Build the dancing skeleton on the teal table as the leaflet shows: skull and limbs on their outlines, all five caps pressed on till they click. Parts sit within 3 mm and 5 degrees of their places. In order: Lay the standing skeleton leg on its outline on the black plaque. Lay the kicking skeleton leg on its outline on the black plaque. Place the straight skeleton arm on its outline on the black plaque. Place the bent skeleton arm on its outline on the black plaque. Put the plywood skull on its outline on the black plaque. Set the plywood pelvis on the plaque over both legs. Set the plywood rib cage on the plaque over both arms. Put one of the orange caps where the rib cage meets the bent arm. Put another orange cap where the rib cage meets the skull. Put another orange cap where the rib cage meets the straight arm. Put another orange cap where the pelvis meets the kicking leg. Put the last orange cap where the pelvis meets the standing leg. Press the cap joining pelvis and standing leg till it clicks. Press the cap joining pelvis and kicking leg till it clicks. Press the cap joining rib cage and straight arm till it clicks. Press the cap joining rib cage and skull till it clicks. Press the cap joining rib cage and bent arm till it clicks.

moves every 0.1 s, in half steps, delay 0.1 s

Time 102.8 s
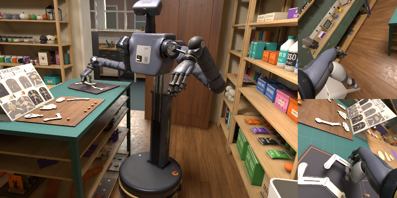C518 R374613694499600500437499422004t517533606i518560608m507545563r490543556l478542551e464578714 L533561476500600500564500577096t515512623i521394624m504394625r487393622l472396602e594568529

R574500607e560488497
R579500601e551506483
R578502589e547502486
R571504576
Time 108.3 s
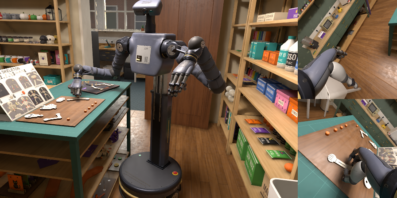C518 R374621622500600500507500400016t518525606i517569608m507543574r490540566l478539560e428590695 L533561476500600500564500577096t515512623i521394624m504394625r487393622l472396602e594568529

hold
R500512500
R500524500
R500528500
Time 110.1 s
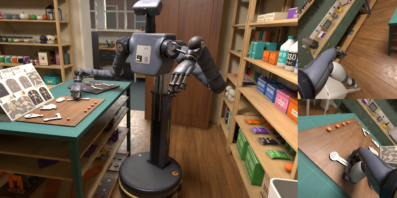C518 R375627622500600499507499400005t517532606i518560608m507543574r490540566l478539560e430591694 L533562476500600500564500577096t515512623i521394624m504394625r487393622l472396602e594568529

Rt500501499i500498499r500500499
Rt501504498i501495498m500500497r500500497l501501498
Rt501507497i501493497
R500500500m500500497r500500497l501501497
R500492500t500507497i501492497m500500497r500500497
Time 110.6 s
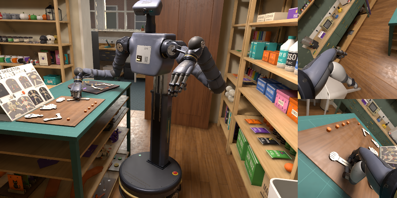C518 R375627622500600500507500400004t518532606i518560607m507544571r490540563l479540557e430591694 L533561476500600500564500577096t515512623i521394624m504394625r487393622l472396602e594568529

R500480504m500500497l501500498
R500458518m500500497r500500497l500500498
R501442538m500500497l500500498
R503446569500502500500
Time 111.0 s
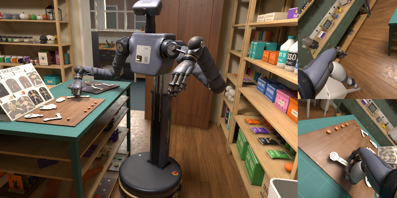C518 R374619626500600500507500400004t517533606i518559608m507544567r490540560l479540555e429589698 L533562475500600500564500577096t515512623i521394624m504394625r487393622l472396602e594568529

R505458597m500500497r500501497l500501498e536480540
R504476616501502498500e547482540
R505492628501504498500
R505500632m500501498r500501498l500501498
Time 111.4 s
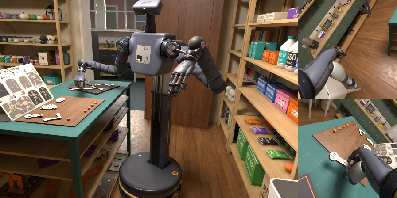C518 R375613651500600499505499400004t517533606i518560608m507544565r490541557l478541553e439584707 L533561476500600500564500577096t515512623i521394624m504394625r487393622l472396602e594568529

R504502634500502500500
R504502634502502501500
R506502635503504499500
R506502635
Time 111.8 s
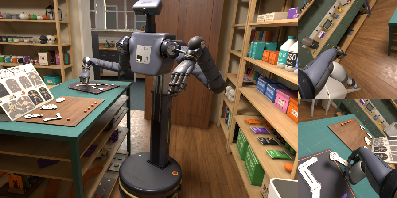C518 R376613680499600499502500400004t517533606i518560608m507545563r490542556l478542551e448579713 L533561476500600500564500577096t515512623i521394624m504394625r487393622l472396602e594568529

R506502635501502498500
R504502634501504498500
R504502634
R504502634502502501500
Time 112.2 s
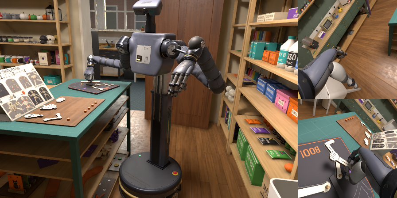C518 R377613706500600499500499400004t517533606i518560608m507545563r490542556l478542551e449574717 L533561476500600500564500577096t515512623i521394624m504394625r487393622l472396602e594568529

R504500630502502501500
R504502616503502499500
R503504600503502499500
R503510578503502499500
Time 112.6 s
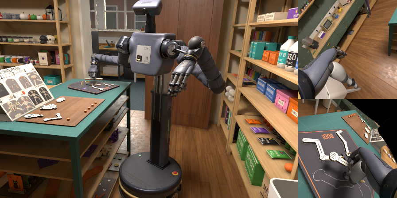C518 R378613735500600499499499400004t517533606i518560608m507545563r490542556l478542551e442564723 L533561476500600500564500577096t515512623i521394624m504394625r487393622l472396602e594568529

R502516557
R503518535
R503514517
R501506507
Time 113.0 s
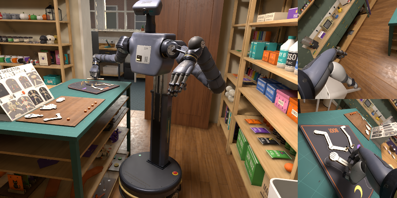C518 R379616743500600500498500400004t517533606i518560608m507545563r490542556l478542551e437561723 L533561476500600500564500577096t515512623i521394624m504394625r487393622l472396602e594568529

hold
R500500500
hold
hold
R500502500496502498500
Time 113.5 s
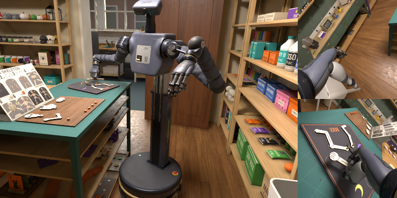C518 R379616743500600500498500400004t517533606i518560608m507545563r490542556l478542551e437561723 L533561476500600500564500577096t515512623i521394624m504394625r487393622l472396602e594568529

R498506499496502496500
R498510499
R500514500t501507497i502492495r500501500
R500516500
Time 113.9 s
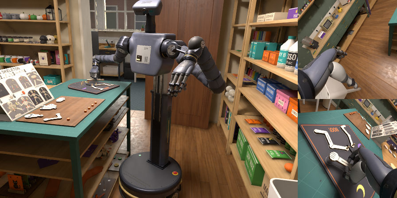C518 R379618743502600498497498400004t517533606i518560608m507545563r490542556l478542551e435560723 L533561476500600500564500577096t515512623i521394624m504394625r487393622l472396602e594568529

R500518500
R500520500
R500520500
R500520500
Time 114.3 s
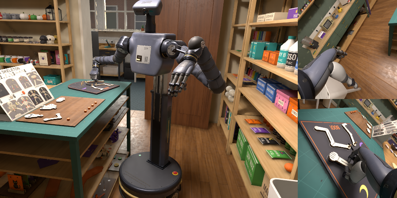C518 R379623743502600498497498400004t518533606i519559608m507545563r490543556l478542551e433562721 L533561476500600500564500577096t515512623i521394624m504394625r487393622l472396602e594568529

R500516500
R500508500
hold
R500500500
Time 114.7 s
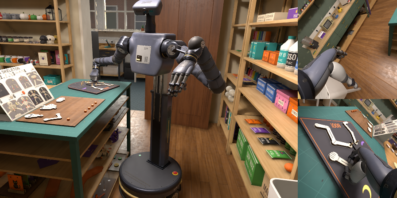C518 R379625743502600498497498400004t518533606i519559608m507545563r490543556l478542551e432562721 L533561476500600500564500577096t515512623i521394624m504394625r487393622l472396602e594568529

hold
Rt500505498i500494497
Rt500502499i500498499
Rt500499500i500501500
Rt500497500i500502500
R500498500t500496501i500503500
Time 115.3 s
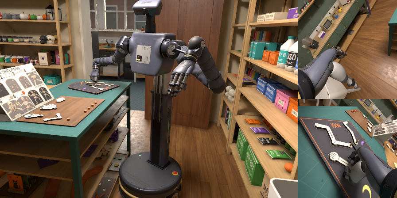C518 R378625743502600498497498400005t518533606i518560608m507545563r490543556l478542551e432562721 L533561476500600500564500577096t515512623i521394624m504394625r487393622l472396602e594568529

R500488500t500495500i500504499
R501476498t499494500i499507500m500499505r500500503l501498504
R502458492i499506500m500498507r500499504l500499503
R500448482m500498507r500498507l501498506
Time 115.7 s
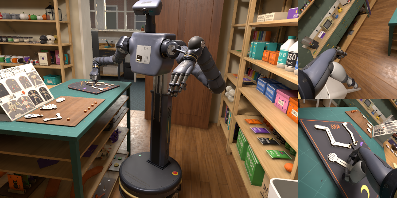C518 R378623743502600498497498400013t518527607i518565608m507544564r490543557l478541552e434562721 L533561476500600500564500577096t515512623i521394624m504394625r487393622l472396602e594568529

R498456456500496500500m500500506l500500503
R495472426t500501500r499501503l500500503
R492486395498494499500m499501503r500500502l500500502
R492498375498492499500r500500502l501499503
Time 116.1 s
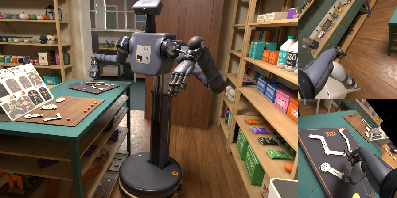C518 R378613731502600499499499400017t517524607i517569608m507543573r490541563l478540557e443567721 L533561476500600500564500577096t515512623i521394624m504394625r487393622l472396602e594568529

R492502366499492502500m500500501r500499502e523540480
R490500365499492502500
R491500363498492499500
R491500363498492499500
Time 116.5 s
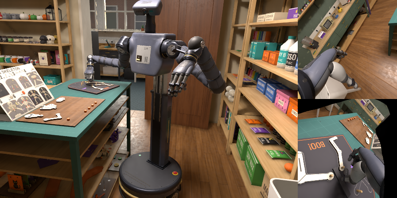C518 R376613702502600500506499400016t517525607i517569608m506543574r490541566l479539560e446575717 L533561476500600500564500577096t515512623i521394624m504394625r487393622l472396602e594568529

R490502365497492501500
R489502362497492501500
R489500362497492501500
R490500365499492502500
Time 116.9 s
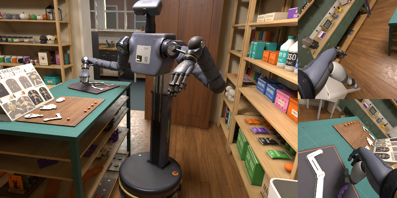C518 R374613672502600499513499401016t517525607i517569608m506543574r490541566l479539560e440580711 L533561476500600500564500577096t515512623i521394624m504394625r487393622l472396602e594568529

R491500363499494502500
R489500362499494502500
R488500364497492501500
R488500364497492501500
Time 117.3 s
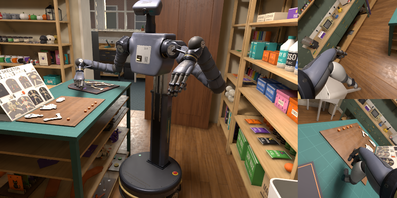C518 R372613642501600500518500402016t517525607i517569608m506543574r490541566l479539560e427583703 L533561476500600500564500577096t515512623i521394624m504394625r487393622l472396602e594568529

R489500362499492502500
R488500364499492502500
R488500364499492502500
R488500364499492502500e439514400
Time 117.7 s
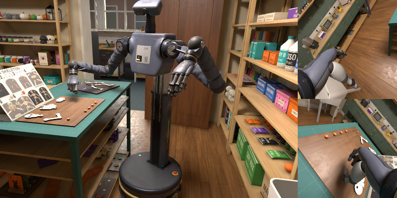C518 R371613616501600500524500403016t517525607i517569608m506543574r490541566l479539560e414584692 L533561476500600500564500577096t515512623i521394624m504394625r487393622l472396602e594568529

R488500364499494502500e450516387
R488500364499494502500
R488500364499492502500
R488500364499492502500
